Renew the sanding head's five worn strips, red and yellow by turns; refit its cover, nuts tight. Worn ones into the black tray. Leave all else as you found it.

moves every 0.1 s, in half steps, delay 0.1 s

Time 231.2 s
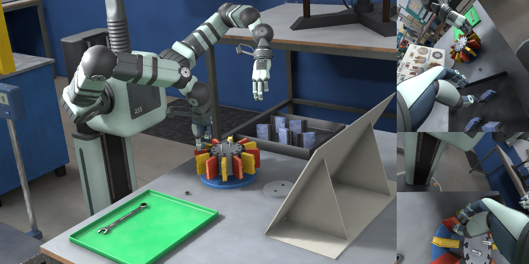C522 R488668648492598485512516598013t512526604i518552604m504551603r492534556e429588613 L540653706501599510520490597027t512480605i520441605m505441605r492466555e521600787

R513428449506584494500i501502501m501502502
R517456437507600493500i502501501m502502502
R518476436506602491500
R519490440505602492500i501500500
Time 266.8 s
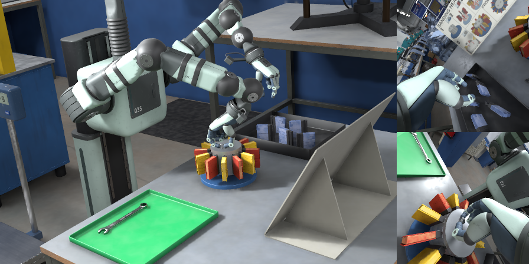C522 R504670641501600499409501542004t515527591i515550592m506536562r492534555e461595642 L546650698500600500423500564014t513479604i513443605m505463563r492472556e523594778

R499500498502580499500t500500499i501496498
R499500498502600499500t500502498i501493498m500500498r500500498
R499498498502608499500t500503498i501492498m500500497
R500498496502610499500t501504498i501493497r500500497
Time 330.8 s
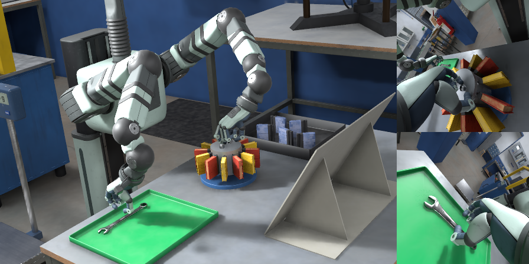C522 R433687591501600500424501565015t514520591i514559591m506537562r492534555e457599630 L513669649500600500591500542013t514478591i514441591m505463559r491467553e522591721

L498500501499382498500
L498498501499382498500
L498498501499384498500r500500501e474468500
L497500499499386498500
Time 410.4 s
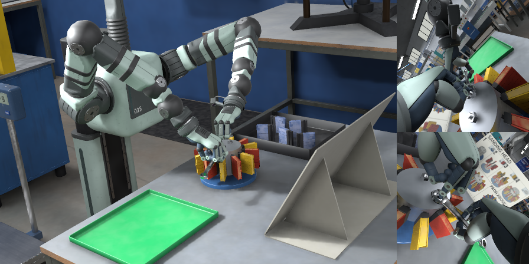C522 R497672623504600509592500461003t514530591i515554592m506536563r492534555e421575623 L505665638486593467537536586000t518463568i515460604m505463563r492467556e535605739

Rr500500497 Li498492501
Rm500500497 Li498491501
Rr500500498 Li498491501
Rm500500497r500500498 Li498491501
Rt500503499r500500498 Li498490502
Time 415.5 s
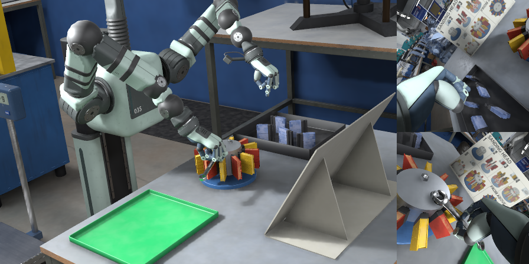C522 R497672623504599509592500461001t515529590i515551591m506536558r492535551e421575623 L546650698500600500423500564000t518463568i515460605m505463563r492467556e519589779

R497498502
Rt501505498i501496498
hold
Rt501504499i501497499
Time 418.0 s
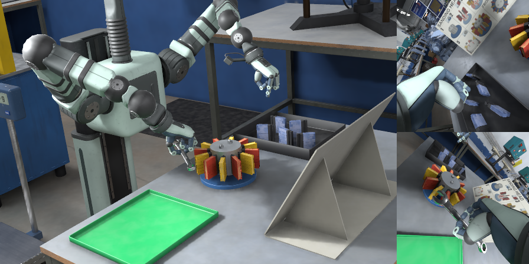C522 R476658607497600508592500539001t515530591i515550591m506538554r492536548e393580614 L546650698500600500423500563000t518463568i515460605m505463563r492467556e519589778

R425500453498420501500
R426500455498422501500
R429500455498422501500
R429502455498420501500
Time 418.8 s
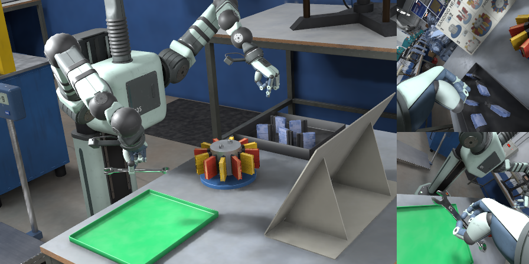C522 R444658587493600500499500600002t515530591i515550591m506538553r492537547e410579614 L546650698500600500423500563000t518463568i515460605m505463563r492467556e519589778

R431532456499426503500
R437542462498432501500
R444554465498438501500e610562508
R454564472498450501500e603584501
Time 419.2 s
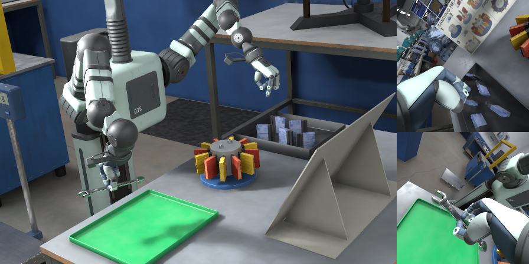C522 R429665577494600496447500585002t515530591i515550592m506538553r492537547e430583618 L546650698500600500423500563000t518463568i515460605m505463563r492467556e519589778

R467572481498462501500e586594497
R478574488500476500500e562590493
R488572496500488500500
R494556499
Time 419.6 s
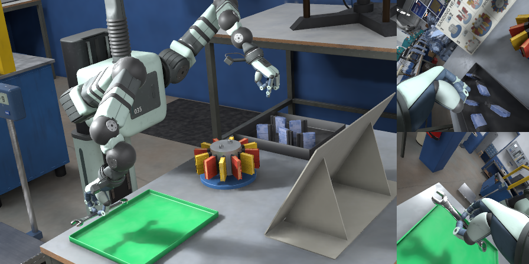C522 R422680572495600495425500566002t515530591i515550592m506538553r492537547e449602617 L546650698500600500423500563000t518463568i515460605m505463563r492467556e519589778

R497532502499498498500
R498512501
hold
hold
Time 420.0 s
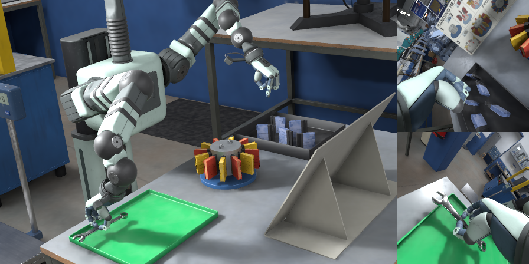C522 R422688572496600495423500564002t515530591i515550592m506538553r492537547e451609616 L546650698500600500423500563000t518463568i515460605m505463563r492467556e519589778

hold
R498504501
R498510501
R498514501
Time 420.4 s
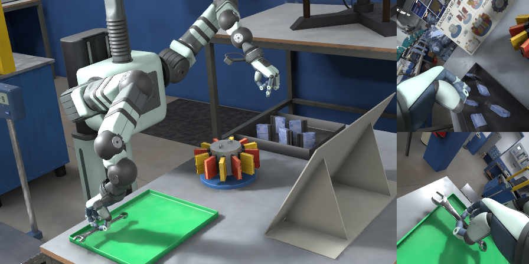C522 R422689572496600494423500564002t515530591i515550592m506538553r492537547e451609616 L546650698500600500423500563000t518463568i515460605m505463563r492467556e519589778

R498516501
R499514503
R499508503
hold
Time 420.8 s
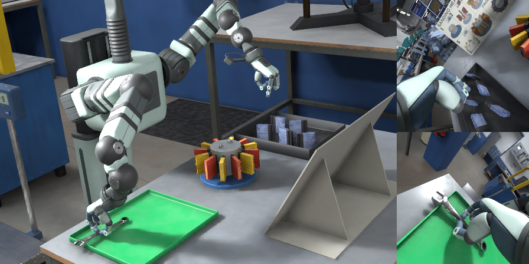C522 R422692572496600495423500564002t515530591i515550592m506538553r492537547e451611615 L546650698500600500423500563000t518463568i515460605m505463563r492467556e519589778

hold
R498502501t500504498i501497498
Rt500500501i500499500
Rt500499500i500501500
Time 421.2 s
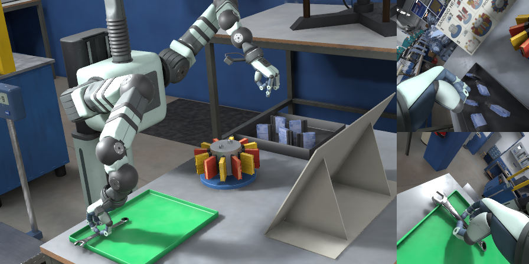C522 R422692572496600494423500564002t515530590i515551592m506538553r492537547e452611615 L546650698500600500423500563000t518463568i515460605m505463563r492467556e519589778

hold
R498506501t500498500i500501500
R498508501t500498500i500501500
Rt500494501i499505500e502516496
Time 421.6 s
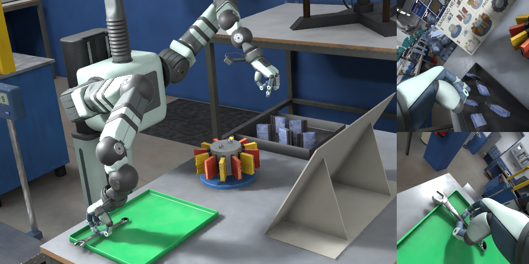C522 R422693572496600494423500564004t515528590i515552592m506538553r492537547e452611615 L546650698500600500423500563000t518463568i515460605m505463563r492467556e519589778

Rt499494501i499505500m500499504r500499504
R497500502t499496500m500500505
Ri500501500m500500505r500499504
Ri500499500m500500505r500499504
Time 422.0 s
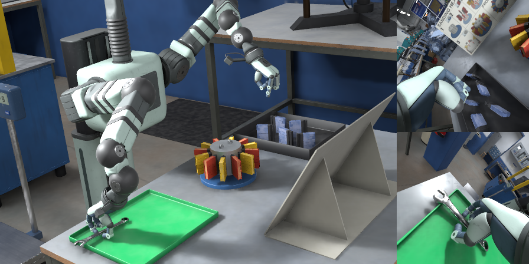C522 R422694572496600494423500564012t514522591i514557592m506537556r492536550e452613615 L546650698500600500423500563000t518463568i515460605m505463563r492467556e519589778

Rr500499504
Rm499499503r500499503
Rr500499502
Rt500502500i500498500
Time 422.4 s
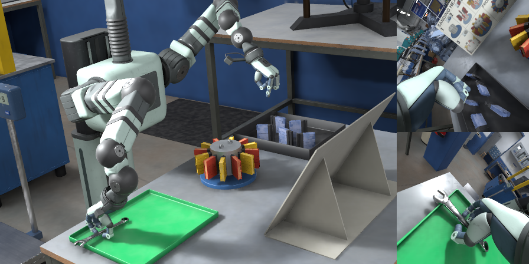C522 R422694572496600494423500564012t514522590i514556592m505537561r492534555e452614615 L546650698500600500423500563000t518463568i515460605m505463563r492467556e519589778

R501498502t501505500i501495500m500500501
R501496502i501495500
Ri500495500
Rt500502500i500495500
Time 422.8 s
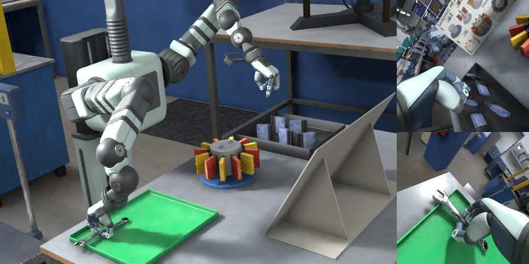C522 R422693572496600494423500564005t515526591i515552592m505537562r492534555e452613615 L546650698500600500423500563000t518463568i515460605m505463563r492467556e519589778

Ri500499500
Rt500501498i501496497m500500499
Rt501505496i502492495m500500497r500500498
Rt501509495i502489494
Ri502491495m500500497r500500497
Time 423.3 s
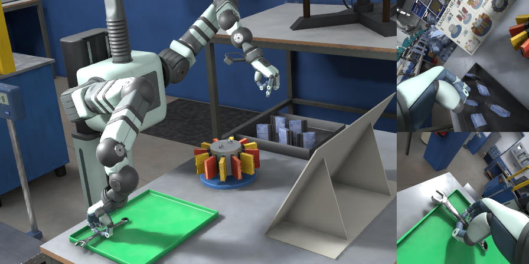C522 R422693572496600494423500564003t515527590i516549591m505537561r492534555e452613615 L546650698500600500423500563000t518463568i515460605m505463563r492467556e519589778

Rt501510496i502490496m500500497
Rr500500498
Rt501511496i500490495m500500497r500500498
Rr500500498
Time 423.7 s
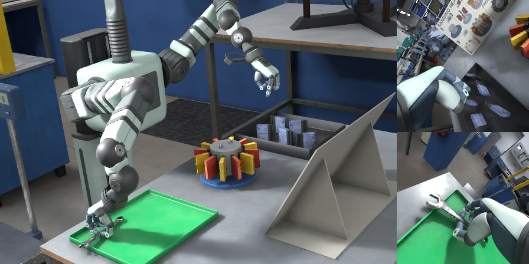C522 R422693572496600495423500564002t514528589i519548592m505537557r492534552e452613615 L546650698500600500423500563000t518463568i515460605m505463563r492467556e519589778

hold
R499498503t503510495m500500498r500500498
R499492503
R498484501
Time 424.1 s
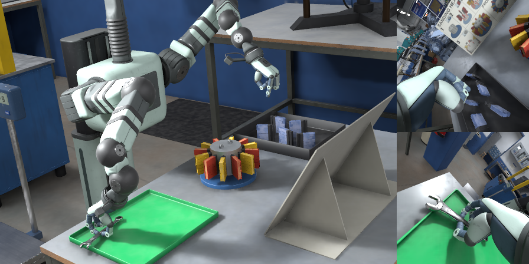C522 R422693572496600495423500564002t514528590i518548592m505537555r492534550e452613615 L546650698500600500423500563000t518463568i515460605m505463563r492467556e519589778

R498482501i499489493m500501499r500501499
R498482501
R498488501
Rt504510496i496489493r500501499
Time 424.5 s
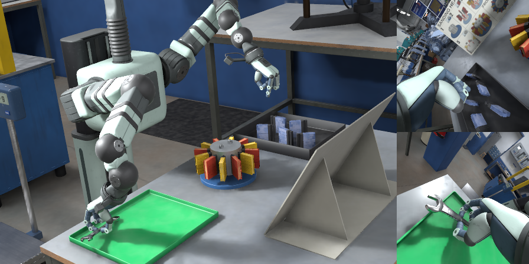C522 R422690572496600494423500564001t514528589i522547592m505537553r492535548e452611616 L546650698500600500423500563000t518463568i515460605m505463563r492467556e519589778

hold
hold
Ri500489493r499501499
Ri502490494
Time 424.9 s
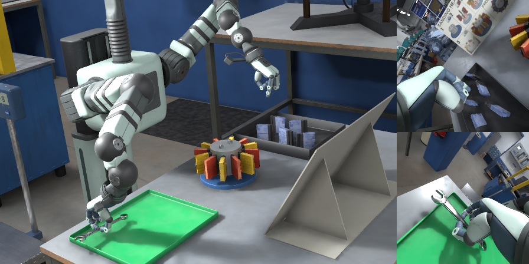C522 R422690572496600494423500564003t516528590i516548592m505538553r492536547e452611616 L546650698500600500423500563000t518463568i515460605m505463563r492467556e519589778

hold
Ri496489492
hold
R499504503
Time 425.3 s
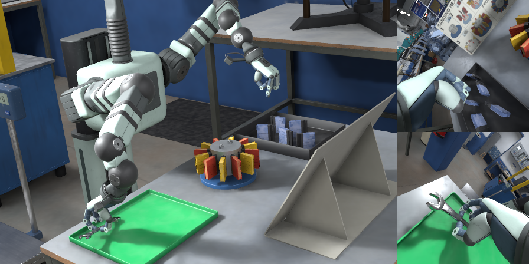C522 R422690572496600494423500564002t515528590i521547592m505538553r491536547e452611616 L546650698500600500423500563000t518463568i515460605m505463563r492467556e519589778

R499510503
R498512501t503511495i499489493
R498512501
hold
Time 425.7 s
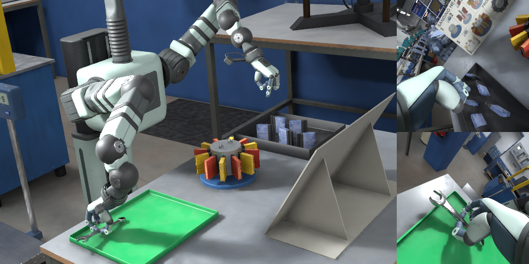C522 R422691572496600495423500564003t516527590i518548592m505538553r491536546e452612615 L546650698500600500423500563000t518463568i515460605m505463563r492467556e519589778

R498502501i501490494
hold
hold
Rt501508497i498491495
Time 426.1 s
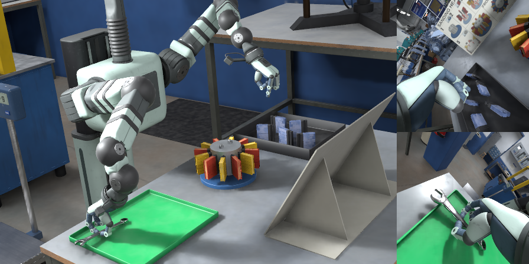C522 R422693572496600495423500564003t518527590i519548592m505538553r491536546e452613615 L546650698500600500423500563000t518463568i515460605m505463563r492467556e519589778

Rt501503499i498496498
Rt501500500i500501500
Rt500499500i501501500
R498500501
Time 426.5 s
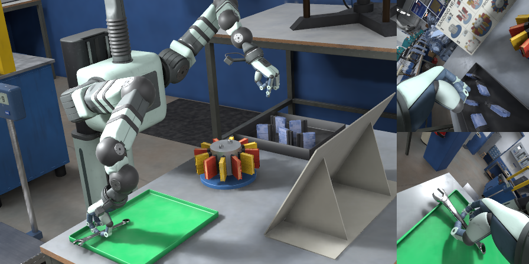C522 R422693572496600495423500564004t518526591i518549592m505538553r491536546e452613615 L546650698500600500423500563000t518463568i515460605m505463563r492467556e519589778

R498502501t500499499i501500499
Rt499497499i500503499m500500501r500500501
Rt498494500i500508499m500499503r500499503
Rt497495501i498507500m500499506r501498505
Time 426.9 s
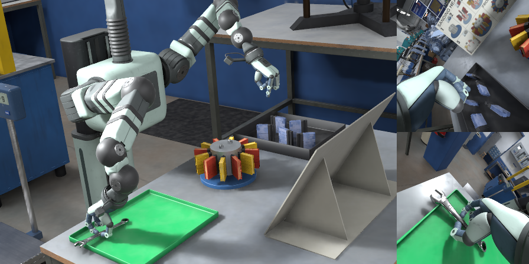C522 R422693572496600495423500564007t518524590i519550592m505538553r491536547e452613615 L546650698500600500423500563000t518463568i515460605m505463563r492467556e519589778

Rt498499500i497504500m500499506r501498506
Rt499502500m500500505r500499505
Rt499502500i498499500m500500503
Rm500500502r500500502
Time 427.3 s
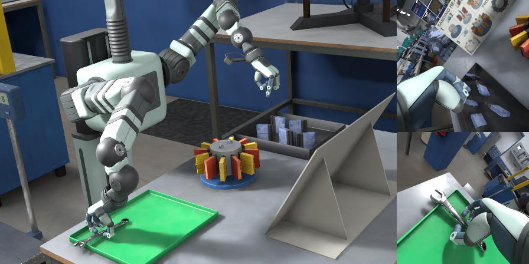C522 R422693572496600494423500564013t515521590i516557591m505536560r492534553e452613615 L546650698500600500423500563000t518463568i515460605m505463563r492467556e519589778

hold
Rt500501500i500499500
R497500499t500505500i500495500
hold
R497500499i500495500
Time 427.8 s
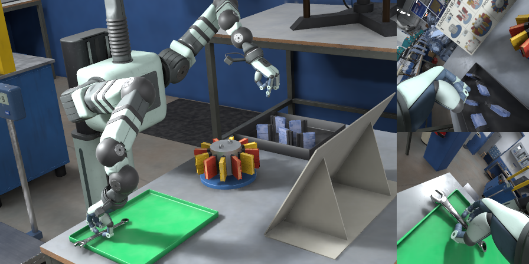C522 R422693572496600494423500564008t515524591i515553592m505536562r492534555e452613615 L546650698500600500423500563000t518463568i515460605m505463563r492467556e519589778

Rt500502500i501495500
Rt500502500i501495500
Rt500499499i500498499
Rt501504497i501495496m500500498r500500499
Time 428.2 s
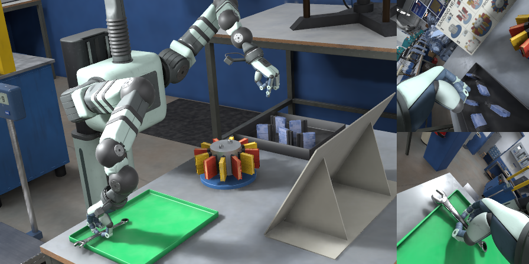C522 R422693572496600495423500564004t514526591i515549592m505536562r492534555e452613615 L546650698500600500423500563000t518463568i515460605m505463563r492467556e519589778

Rt501509495i501492494m500500497r500500497
Rt501510495i502491495
Rt501510496i502490496m500500497
Rt501510496r500500498
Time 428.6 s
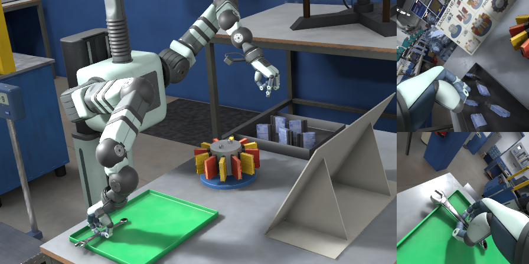C522 R422693572496600495423500564002t515527589i516548591m505536559r492534552e452613615 L546650698500600500423500563000t518463568i515460605m505463563r492467556e519589778

Ri501490495m500500497r500500498
Rr500500498
hold
R498498501m500500498r500500498
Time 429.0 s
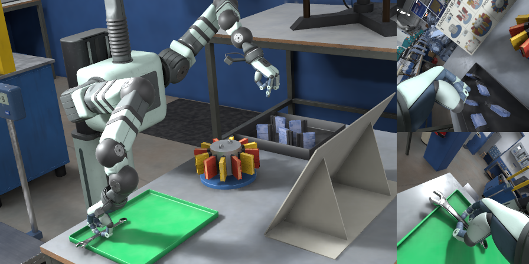C522 R422693572496600495423500564002t514527590i515548591m505536556r492534550e452613615 L546650698500600500423500563000t518463568i515460605m505463563r492467556e519589778

R498492501
R498484501
R497480502m500501498r500501499
R498482504
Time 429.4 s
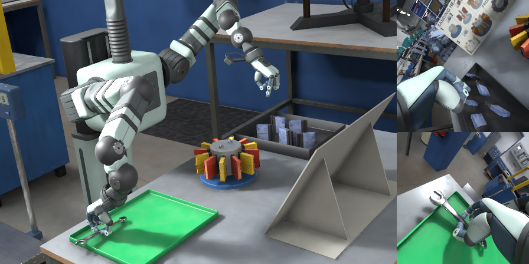C522 R422691572496600494423500564002t514527590i515548591m505536554r492534549e452612615 L546650698500600500423500563000t518463568i515460605m505463563r492467556e519589778

R499488503
Rt502511495r500501499
hold
hold
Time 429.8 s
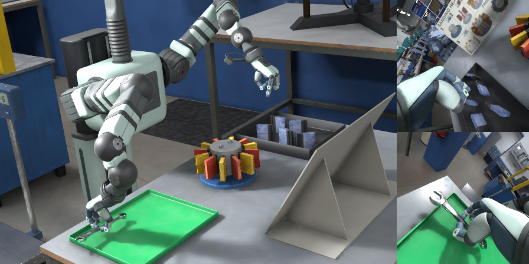C522 R422689572496600494423500564003t514527590i515548591m505537553r492536547e451611615 L546650698500600500423500563000t518463568i515460605m505463563r492467556e519589778

hold
R498486501
R498472501
R497448502
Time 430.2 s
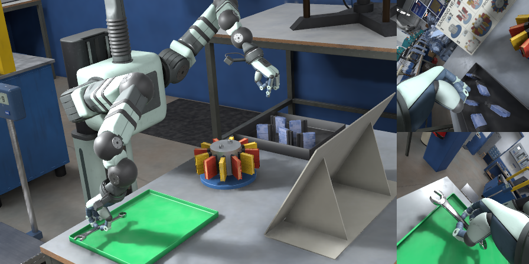C522 R422688572496600495423500564003t514527590i515548591m505537553r492536547e451610615 L546650698500600500423500563000t518463568i515460605m505463563r492467556e519589778

R497428502
R497414502
R503414505500502500500
R526428519503508501500
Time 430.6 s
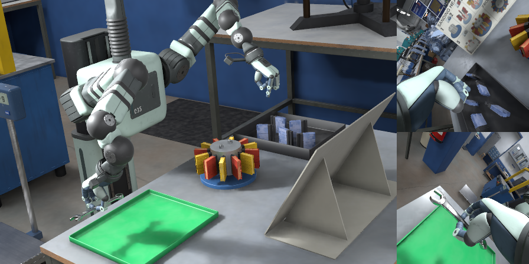C522 R422672572496600494423501564003t514527590i515548591m505537553r492536547e448601618 L546650698500600500423500563000t518463568i515460605m505463563r492467556e519589778

R551446536503516501500
R568464547502522499500
R577476553503524498500e440452498
R579484556505526497500e444466493
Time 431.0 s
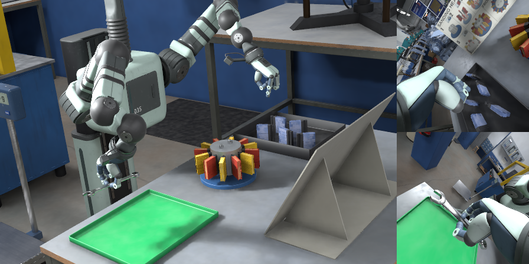C522 R434662579495600496432500573003t514527590i515548591m505537553r492536547e438588619 L546650698500600500423500563000t518463568i515460605m505463563r492467556e519589778

R580488558505526497500
R581492555505526497500
R581494555505526497500
R581496555505524497500
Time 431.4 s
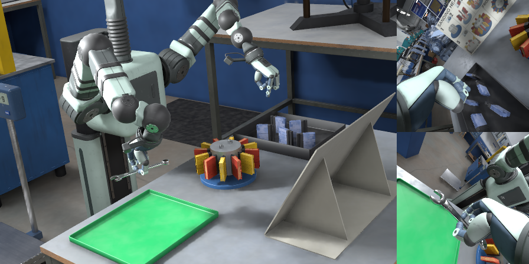C522 R451660591496600500448498585003t514527590i515548591m505537553r492536547e428582618 L546650698500600500423500563000t518463568i515460605m505463563r492467556e519589778

R579496556505524497500
R579498556502526496500t502510496i502490494
R579498554502526496500
R579498554504526495500
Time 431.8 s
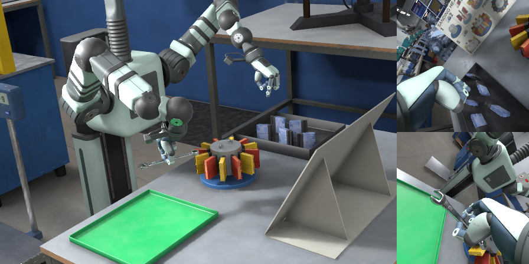C522 R469659603498600503464497593003t515527590i515548591m505537553r492536547e426584615 L546650698500600500423500563000t518463568i515460605m505463563r492467556e519589778

R579498554504526495500
R579498556504526495500
R579498556502526496500
R578498555501526494500
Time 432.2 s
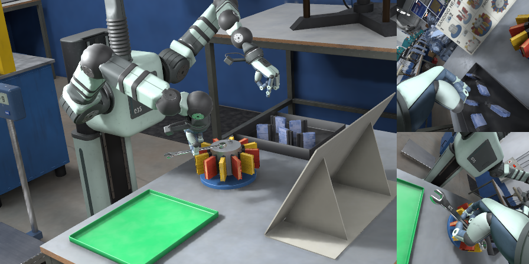C522 R487659615501600506483495598003t515527590i515548591m505537553r492536547e430588613 L546650698500600500423500563000t518463568i515460605m505463563r492467556e519589778

R578498555503524493500
R578498555504526495500
R578500555502526496500
R579502554501526494500
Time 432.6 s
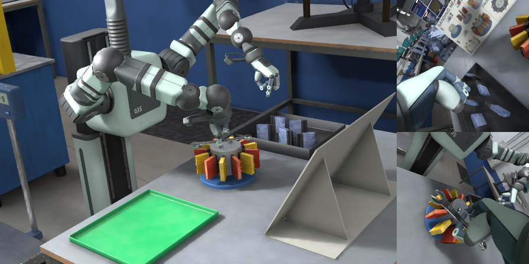C522 R505659626505600506502493600003t515527590i515548591m505537553r492536547e436592614 L546650698500600500423500563000t518463568i515460605m505463563r492467556e519589778

R578504555501526494500
R578504555501526494500
R577508553501524494500
R570516550501522494500
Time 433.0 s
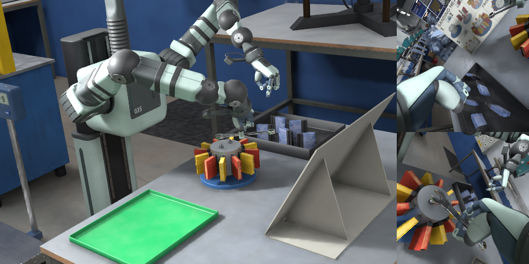C522 R523661638509599506521493598003t515527590i515548591m505537553r492536547e445595619 L546650698500600500423500563000t518463568i515460605m505463563r492467556e519589778

R559522543500520496500
R535518525501512497500
R510510508501504497500
R497504499
